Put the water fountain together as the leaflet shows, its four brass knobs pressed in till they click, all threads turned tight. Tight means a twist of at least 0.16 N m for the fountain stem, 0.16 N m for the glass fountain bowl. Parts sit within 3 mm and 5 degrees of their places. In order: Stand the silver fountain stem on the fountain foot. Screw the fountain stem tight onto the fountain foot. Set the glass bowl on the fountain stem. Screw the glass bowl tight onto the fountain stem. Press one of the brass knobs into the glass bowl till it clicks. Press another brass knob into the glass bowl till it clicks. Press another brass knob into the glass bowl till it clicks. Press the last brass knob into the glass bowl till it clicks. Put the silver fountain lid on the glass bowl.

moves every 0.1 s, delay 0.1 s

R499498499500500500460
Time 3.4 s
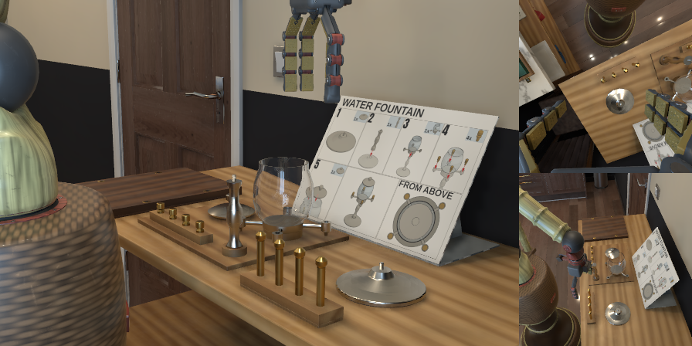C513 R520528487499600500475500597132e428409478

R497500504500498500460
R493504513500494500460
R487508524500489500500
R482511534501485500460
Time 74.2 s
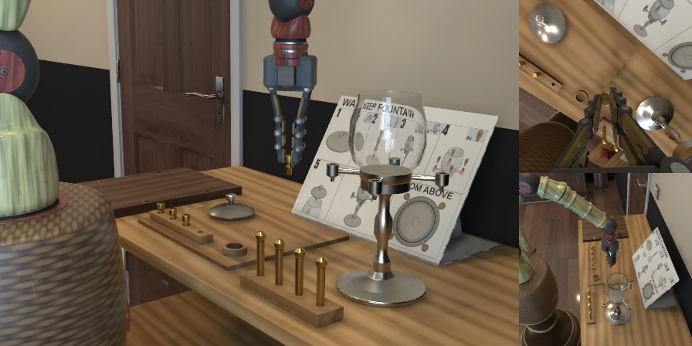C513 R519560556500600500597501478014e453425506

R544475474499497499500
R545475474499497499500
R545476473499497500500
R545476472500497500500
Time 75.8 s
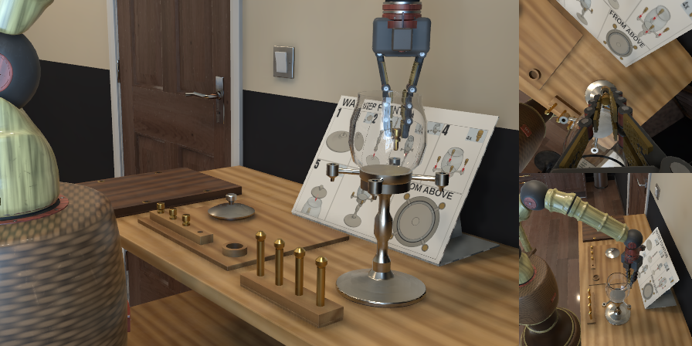C513 R559546534500600500599500485014e470430499

R498503499
R499504499
R499504498
R499505498
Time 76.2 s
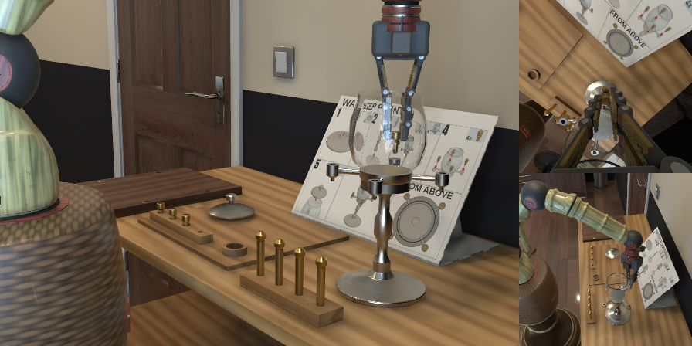C513 R559548534500600500599500485014e470431499

R499504498
R499504499
R499503499
R499504499
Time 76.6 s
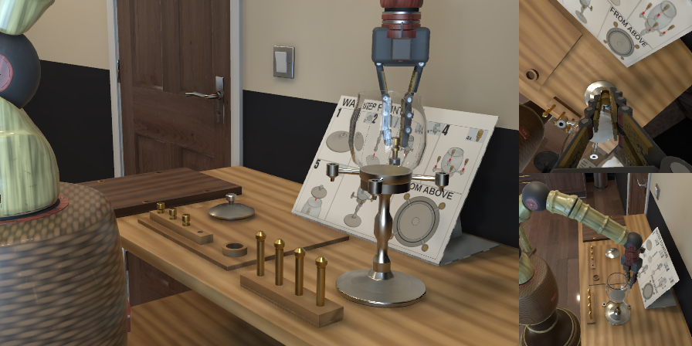C513 R559550534500600500599500485014e471431500

R499504499
R499504499
R499504498
R498504498
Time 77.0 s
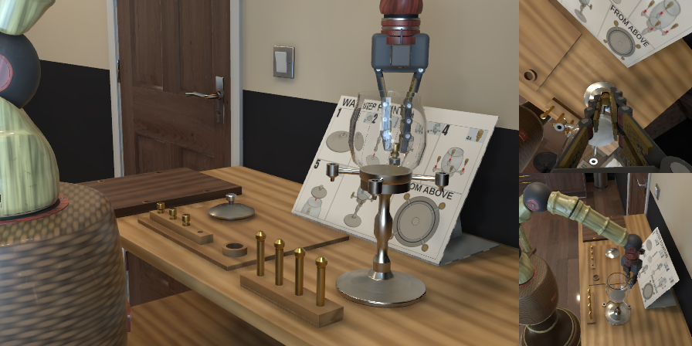C513 R559552534500600500599500485014e472432500

R498504498
R497506498
R497509498
R496511498
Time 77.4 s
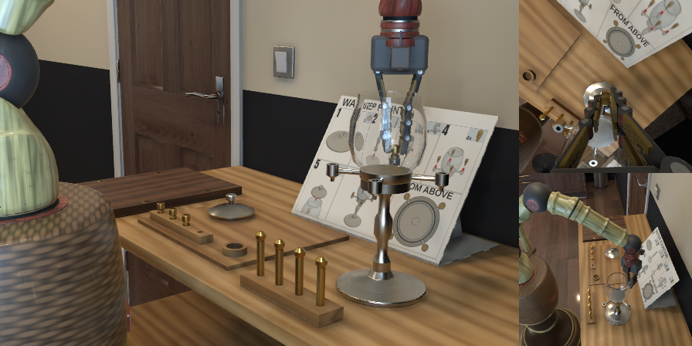C513 R559553534501600500599499485014e472432500

R496513497
R495515497
R495518497
R495519497
